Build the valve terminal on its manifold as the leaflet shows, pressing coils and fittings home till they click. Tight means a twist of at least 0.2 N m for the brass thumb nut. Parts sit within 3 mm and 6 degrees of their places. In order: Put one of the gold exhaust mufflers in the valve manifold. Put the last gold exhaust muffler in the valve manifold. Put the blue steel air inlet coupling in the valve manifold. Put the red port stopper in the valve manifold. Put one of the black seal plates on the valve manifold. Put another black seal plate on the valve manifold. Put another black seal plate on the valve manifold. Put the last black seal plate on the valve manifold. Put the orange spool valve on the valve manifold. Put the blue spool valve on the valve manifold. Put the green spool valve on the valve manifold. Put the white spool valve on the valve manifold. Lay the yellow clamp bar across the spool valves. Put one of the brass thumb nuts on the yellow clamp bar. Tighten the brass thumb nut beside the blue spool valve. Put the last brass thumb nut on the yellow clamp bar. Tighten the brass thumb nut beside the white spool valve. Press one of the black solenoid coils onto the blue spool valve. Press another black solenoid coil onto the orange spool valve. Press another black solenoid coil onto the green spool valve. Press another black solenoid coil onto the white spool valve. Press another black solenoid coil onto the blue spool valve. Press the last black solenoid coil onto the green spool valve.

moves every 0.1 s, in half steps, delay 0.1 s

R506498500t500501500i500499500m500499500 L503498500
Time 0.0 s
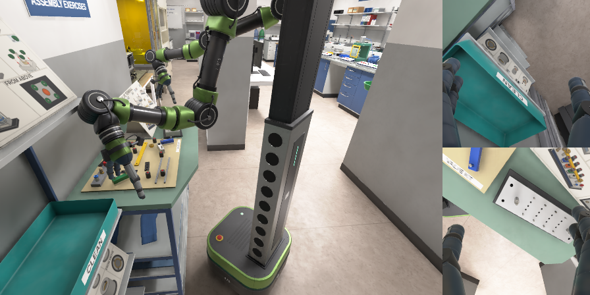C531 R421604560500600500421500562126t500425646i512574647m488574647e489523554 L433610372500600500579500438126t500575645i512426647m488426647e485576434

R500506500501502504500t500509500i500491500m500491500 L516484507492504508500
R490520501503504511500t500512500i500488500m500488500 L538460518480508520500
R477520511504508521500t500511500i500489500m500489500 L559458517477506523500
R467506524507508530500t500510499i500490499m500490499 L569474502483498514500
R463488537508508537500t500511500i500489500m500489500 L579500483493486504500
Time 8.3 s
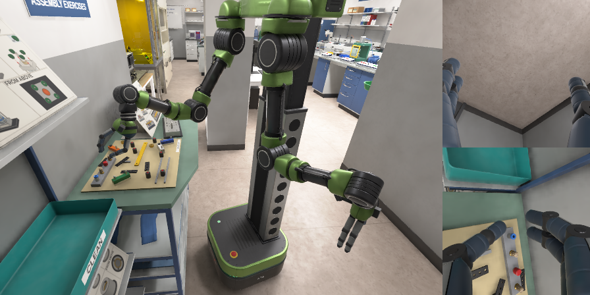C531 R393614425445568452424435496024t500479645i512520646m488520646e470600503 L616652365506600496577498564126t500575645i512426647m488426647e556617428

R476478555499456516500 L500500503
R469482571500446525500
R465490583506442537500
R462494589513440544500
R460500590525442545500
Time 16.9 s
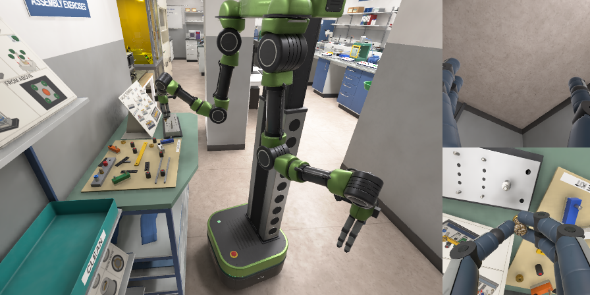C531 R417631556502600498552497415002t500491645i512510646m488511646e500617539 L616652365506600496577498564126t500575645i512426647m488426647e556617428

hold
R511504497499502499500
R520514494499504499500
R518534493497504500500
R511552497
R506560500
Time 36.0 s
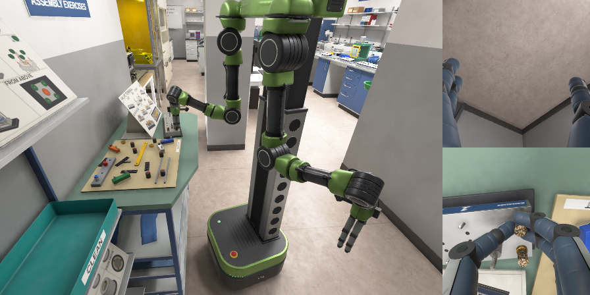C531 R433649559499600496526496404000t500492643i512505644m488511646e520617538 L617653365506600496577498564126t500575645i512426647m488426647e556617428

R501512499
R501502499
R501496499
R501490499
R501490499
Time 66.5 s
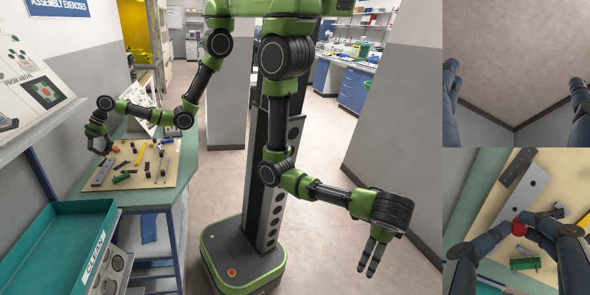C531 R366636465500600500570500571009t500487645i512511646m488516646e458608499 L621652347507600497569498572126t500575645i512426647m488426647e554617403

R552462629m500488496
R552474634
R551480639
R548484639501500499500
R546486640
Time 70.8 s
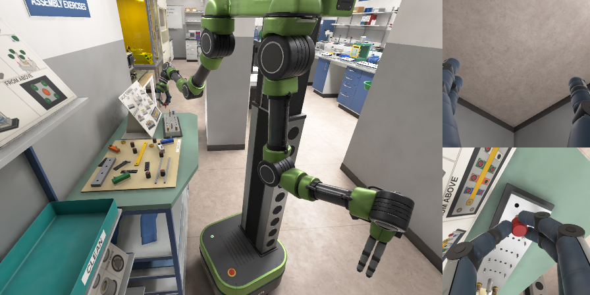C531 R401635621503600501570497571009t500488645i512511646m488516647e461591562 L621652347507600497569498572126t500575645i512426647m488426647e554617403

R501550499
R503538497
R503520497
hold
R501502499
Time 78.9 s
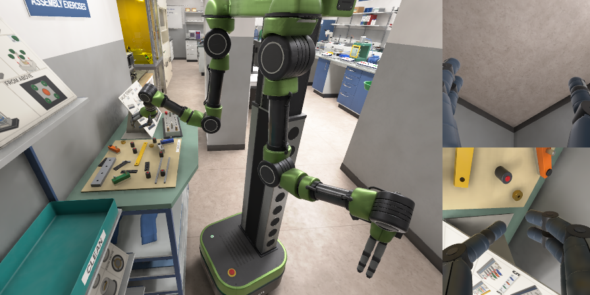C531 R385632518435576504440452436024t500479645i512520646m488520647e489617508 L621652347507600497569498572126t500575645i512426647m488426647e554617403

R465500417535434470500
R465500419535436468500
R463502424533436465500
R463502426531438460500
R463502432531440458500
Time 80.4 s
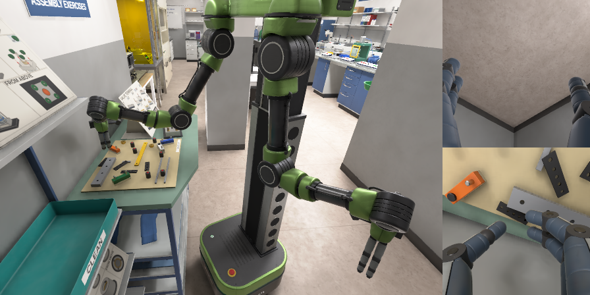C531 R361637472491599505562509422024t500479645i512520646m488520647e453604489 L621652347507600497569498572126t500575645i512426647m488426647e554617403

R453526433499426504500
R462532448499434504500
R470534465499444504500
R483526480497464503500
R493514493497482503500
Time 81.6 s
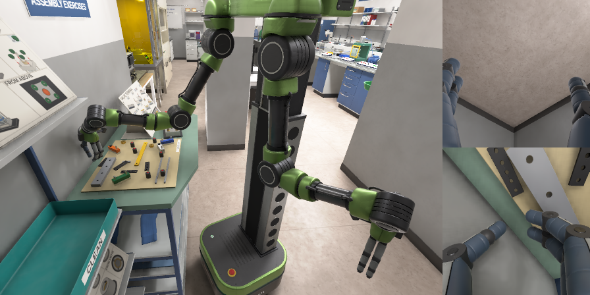C531 R352644461488599499591511459024t500479645i512520646m488520647e453603488 L621652347507600497569498572126t500575645i512426647m488426647e554617403

hold
hold
R500504503t500504500i500496500m500496500
R500508503t500505500i500495500m500495500
R497512503t500505500m500495500
R497514503t500505500i500495500m500495500
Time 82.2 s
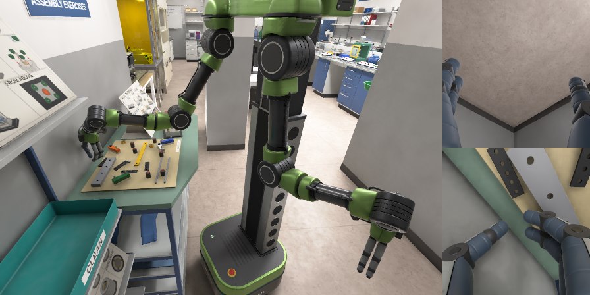C531 R352645461488599499591511459015t500483645i512516647m488516647e453603489 L621652347507600497569498572126t500575645i512426647m488426647e554617403

R499514501t500505500i500495500m500495500
R499514501t500505500i500495500m500495500
R499514501t500505500i500495500m500495500
R499514501t500505500i500495500m500495500
R499514501499500499500t500505500i500495500m500495500
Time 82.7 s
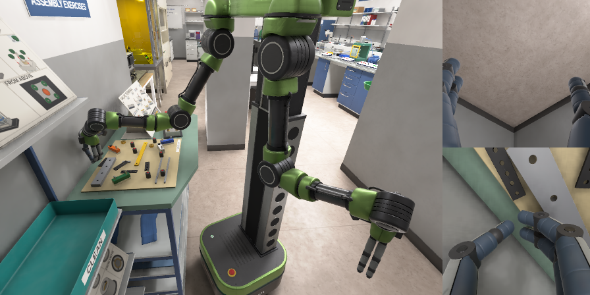C531 R351648461488599499591510459001t500491646i512509647m488509647e453603489 L621652347507600497569498572126t500575645i512426647m488426647e554617403

R499514501t500502500i500497500m500497500
R499516501t500504499i500497499m500496499
R500520503t500508496i500494497m500493497
R500522503t500512494i500490496m500490496
R501524501t500511494i500491496m500491496
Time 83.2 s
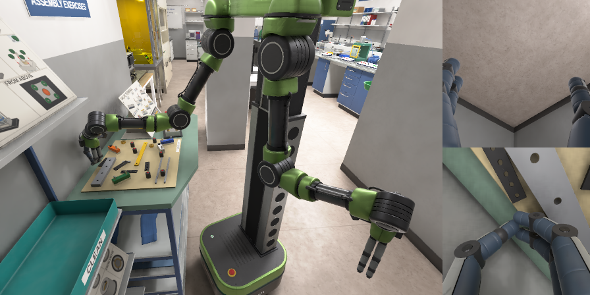C531 R351652461489599498591510459000t500496644i512504646m488504646e453603489 L621652347507600497569498572126t500575645i512426647m488426647e554617403

R501524501t500504499i500496499m500497499
R503524503t500500501i500501500m500501500
R501520501i500500501
R501516501i500499500m500499500
Rt500502499
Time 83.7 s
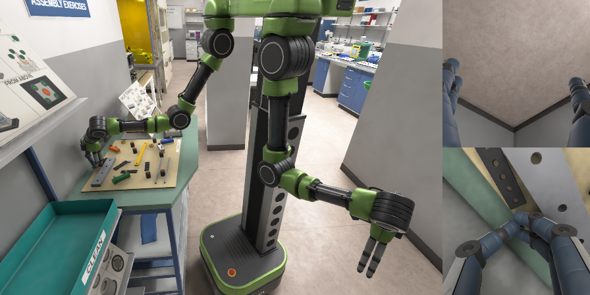C531 R351657461489599498591510459000t500496645i512505647m488505646e453603489 L621652347507600497569498572126t500575645i512426647m488426647e554617403

hold
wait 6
R500498508
R500498517
R500500523
R499500524
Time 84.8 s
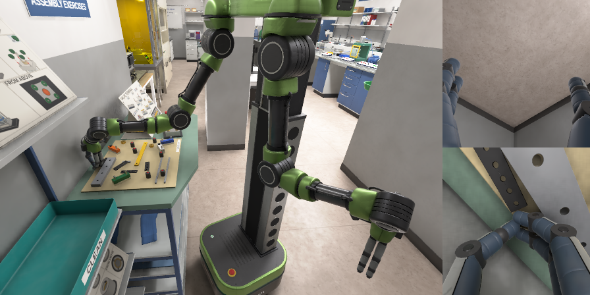C531 R351658462489599498591510459000t500496645i512505647m488505647e453604489 L621652347507600497569498572126t500575645i512426647m488426647e554617403

R499500524
R499498524
R500498523
R500498523
R499500524
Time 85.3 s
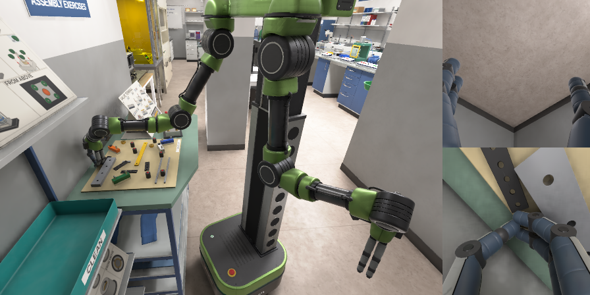C531 R350658467489599498591510459000t500496645i512505647m488505647e454604491 L621652347507600497569498572126t500575645i512426647m488426647e554617403

R497500523
R497498523
R497498523
R499498524
R500498523
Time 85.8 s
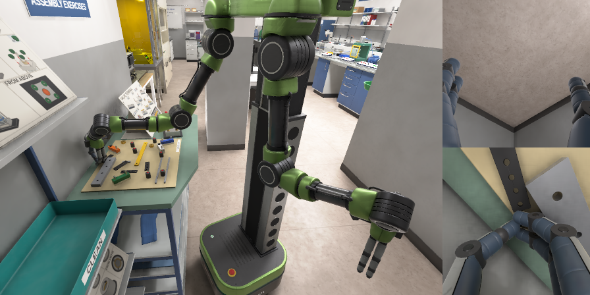C531 R350658471489599498591510459000t500496645i512505647m488505647e454605493 L621652347507600497569498572126t500575645i512426647m488426647e554617403

hold
R500500508
hold
hold
R501498501
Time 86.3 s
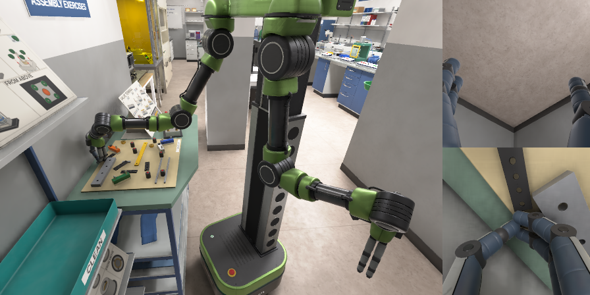C531 R349658474489599498591510459000t500496645i512505647m488505647e454605494 L621652347507600497569498572126t500575645i512426647m488426647e554617403

hold
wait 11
R500494500
R500486497
R500468497
R501450499
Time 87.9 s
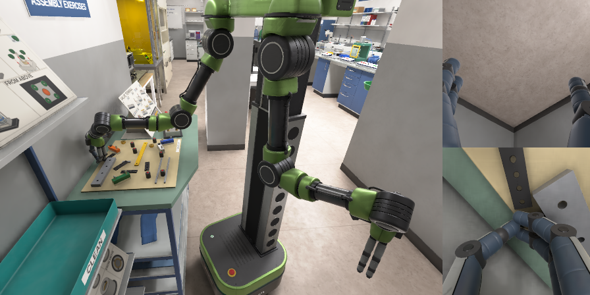C531 R349656473489599498591510459000t500496645i512505647m488505647e454605494 L621652347507600497569498572126t500575645i512426647m488426647e554617403

R501424501499498504500
R503402503497498508500
R506384500494494517500
R510376499491492523500
R516374496489490528500
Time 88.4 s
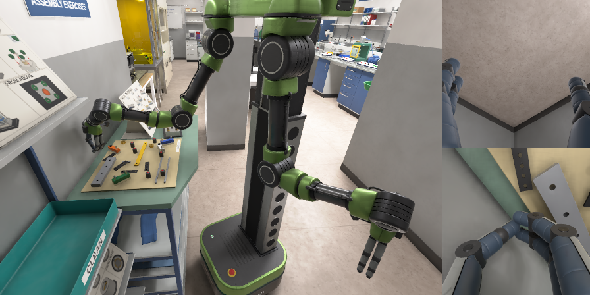C531 R350636473480598495591516461000t500496645i512505647m488505647e456606494 L621652347507600497569498572126t500575645i512426647m488426647e554617403

R521374490487490530500
R531378480486490531500
R542384469486490531500
R561404453486490531500
R575428442486490531500
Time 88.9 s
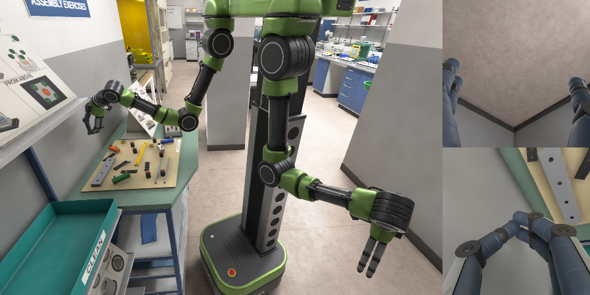C531 R356611467460590484588533466000t500496645i512505647m488505647e464610496 L621652347507600497569498572126t500575645i512426647m488426647e554617403

R579468438487490530500
R574500444487490527500
R550512462
R527510482496496510500
hold
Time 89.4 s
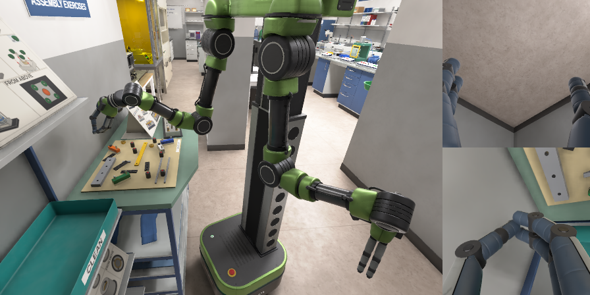C531 R368608457447581475583545468000t500496645i512505647m488505647e479615498 L621652347507600497569498572126t500575645i512426647m488426647e554617403

hold
hold
hold
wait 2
B497496493
B490487477
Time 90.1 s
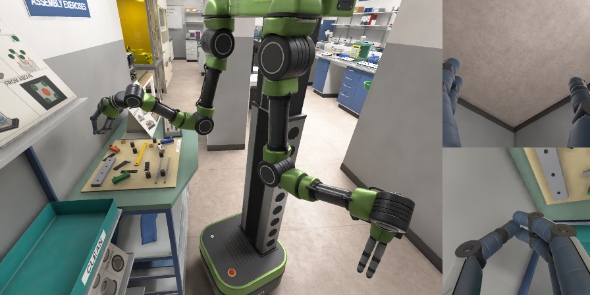C531 R369608457446581475583546468000t500496645i512505647m488505647e480615500 L620652347507600497569498572126t500575645i512426647m488426647e554617403

B482477460
B477471450
R501498516497500500500 B477471451
B482478462
B491489481
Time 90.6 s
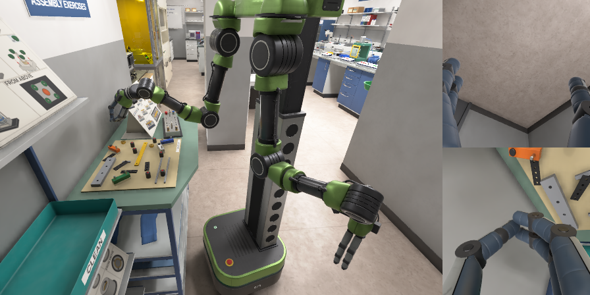C531 R373608502443580483577545455000t500496645i512505647m488505647e490615526 L605652354506600495580498561126t500575645i512426647m488426647e548617419

hold
hold
R497502492
hold
hold
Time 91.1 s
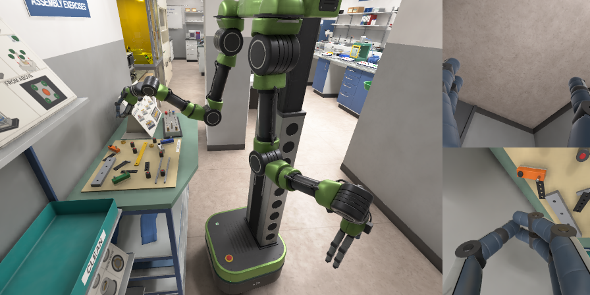C531 R373608503443581485576545454000t500496645i512505647m488505647e490615526 L603653351506600496581497559126t500575645i512426647m488426647e547617419

hold
hold
hold
hold
hold
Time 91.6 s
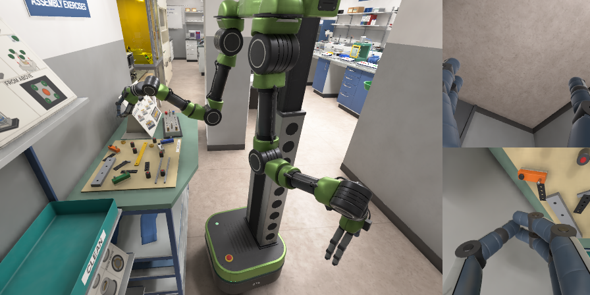C531 R374608505443581485576545454000t500496645i512505647m488505647e490615527 L603652353506600496581498559126t500575645i512426647m488426647e547617419

hold
hold
hold
hold
hold
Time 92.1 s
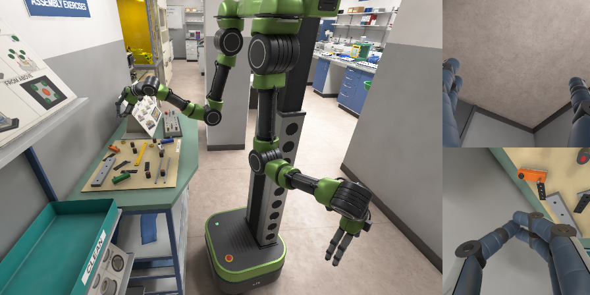C531 R374608505443581485576545454000t500496645i512505647m488505647e490615527 L603652353506600496581498559126t500575645i512426647m488426647e547617419

hold
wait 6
Rt500501500i500499500m500499500
Rt500489504i500510503m500510503
Rt500467508i500532507m500532507
Rt500445504i500547505m500553504
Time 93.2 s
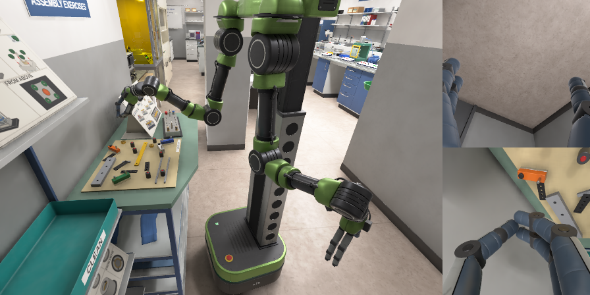C531 R374608505443581485576545454012t500485649i512515650m488515650e490615527 L603652353506600496581498559126t500575645i512426647m488426647e547617419

Rt500449499i500558497m500551499
Rt500461494m500535496
Rt500477494m500524494
Ri500511496
Rm500508497
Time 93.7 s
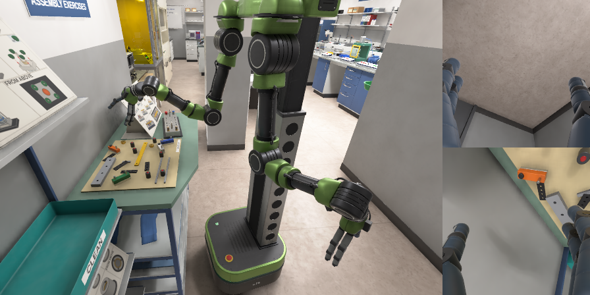C531 R374608505443581485576545454126t500427646i512572647m488571648e490615527 L603652353506600496581498559126t500575645i512426647m488426647e547617419

R507496499501498499500t500504499i500497499m500498498
R527482482503490492500t500511500i500488500m500489499
R551472460504482482500t500511500i500488500
R574474438507474476500t500511500i500489500m500489500
R589486425509468472500t500511500i500489500m500488500
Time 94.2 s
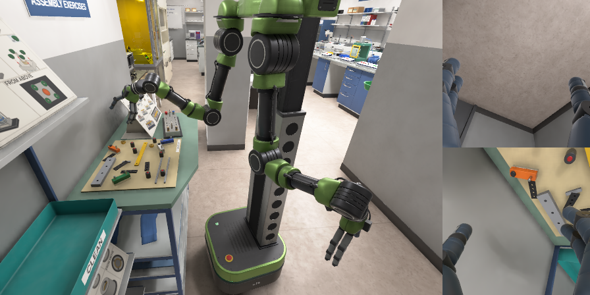C531 R380605499451585482583540461106t500438646i512560647m488561647e489615525 L603652353506600496581498559126t500575645i512426647m488426647e547617419

R598504417511466469500t500511500i500489500m500488500
R601522417514464469500t500511500i500489500m500488500
R596542421516464470500t500511499i500489498m500488497
R589562428517464472500t500511495i500489493m500488492
R575582436518466470500t500511490i500488488m500487487
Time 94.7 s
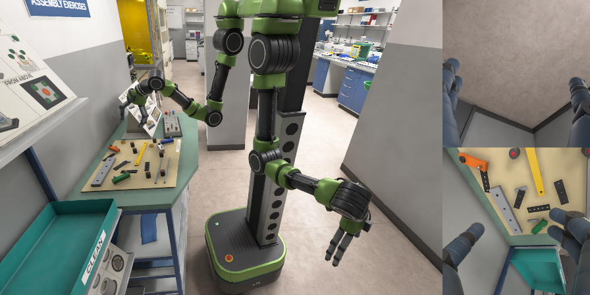C531 R400611482474595482596524487070t500455645i512543645m488541644e491615522 L603652353506600496581498559126t500575645i512426647m488426647e547617419

R562600446520466472500t500512485i500488486m500488487
R547616459521466473500t500511488i500489490m500490491
R533622473523466477500t500511493i500489495m500490496
R520616483520468480500t500510498i500491499m500494499
R513602493518474484500t500506499i500494499m500495499
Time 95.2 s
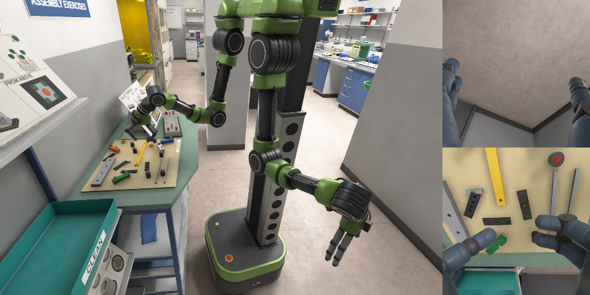C531 R410634473495600495599505514036t500472630i512525631m488525631e495616523 L603652353506600496581498559126t500575645i512426647m488426647e547617419

R507566499513482490500t500502499i500499499m500499499
R504532501t500504498i500497499m500496499
Rt500501500i500500501m500500501
Rt500503499i500498500m500498500
Rt500505498i500496499m500496499
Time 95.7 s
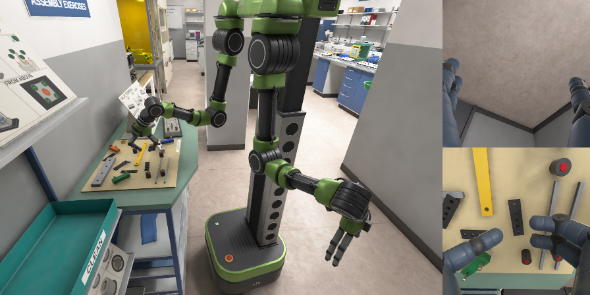C531 R411643473500600500598500522028t500477629i512522631m488523631e496616523 L603652353506600496581498559126t500575645i512426647m488426647e547617419

R500500503t500500501i500499500m500499500
R499516501499498499500i500501500
R499544501499494499500m500502501
R499564501
R500574503499496501500
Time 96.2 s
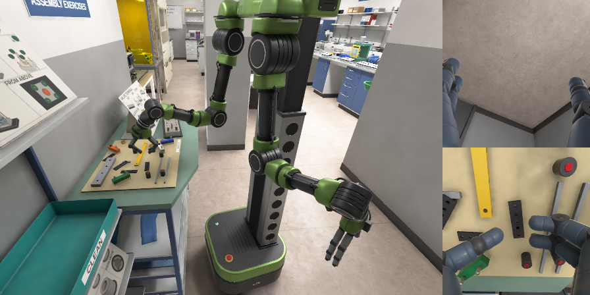C531 R411649473501600500597499524027t500477630i512522630m488522631e496616523 L603652353506600496581498559126t500575645i512426647m488426647e547617419

R500568503
R500556503
R500542503
R503530503
R503522503
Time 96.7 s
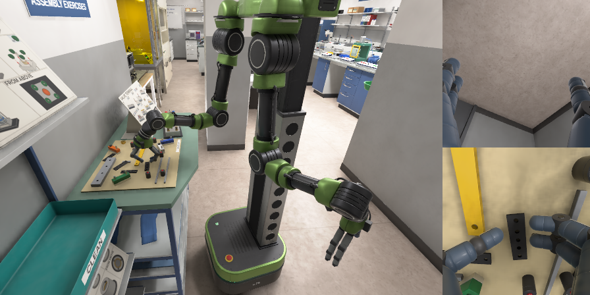C531 R411660473500600499597500525028t500477630i512522630m488522631e499616525 L603652353506600496581498559126t500575645i512426647m488426647e547617419

R501514501
R501508501
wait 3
Rt500501500i500499500m500499500
Rt500505500i500495500m500495500
hold
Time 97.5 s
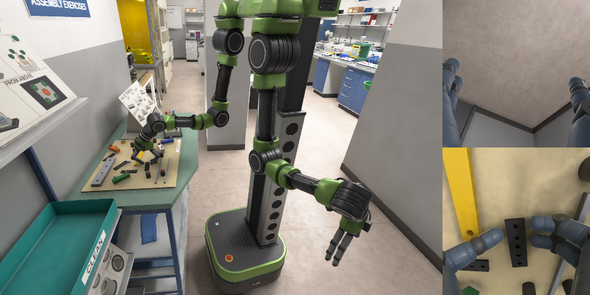C531 R411662473500600499597500525027t500477630i512522630m488522631e499616525 L603652353506600496581498559126t500575645i512426647m488426647e547617419

Rt500505500i500495500m500495500
Rt500505500i500495500m500495500
Rt500505500i500495500m500495500
Rt500503500i500495500m500495500
Rt500501499i500499499m500499499
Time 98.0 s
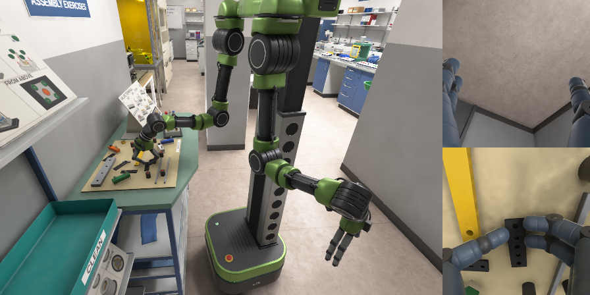C531 R411662473500600499597500525013t500485630i512515631m488515631e499616525 L603652353506600496581498559126t500575645i512426647m488426647e547617419

Rt500502498i500499498m500498498
R500498503
R500490503t500503499i500498499m500497499
R500478503
R501464501
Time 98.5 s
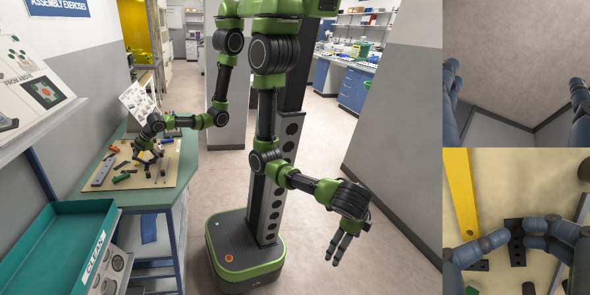C531 R411661473500600499597500525012t500485629i512515630m488514630e499616525 L603652353506600496581498559126t500575645i512426647m488426647e547617419

R501442501
R501418501
R501406524501510499500
R504406558501526499500
R507422595500538497500
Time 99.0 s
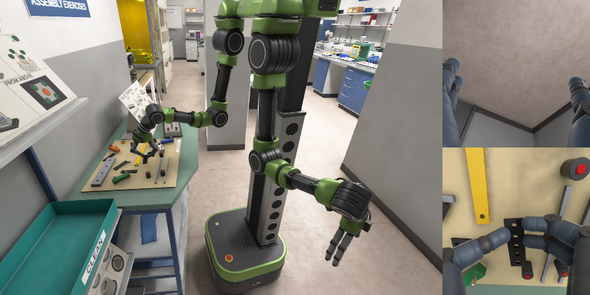C531 R411647474500600500598500522012t500485629i512515630m488514631e497616524 L603652353506600496581498559126t500575645i512426647m488426647e547617419

R510440620500544497500
R510460634500546497500
R511472641501546499500
R510480643501546499500
R511484644501546499500
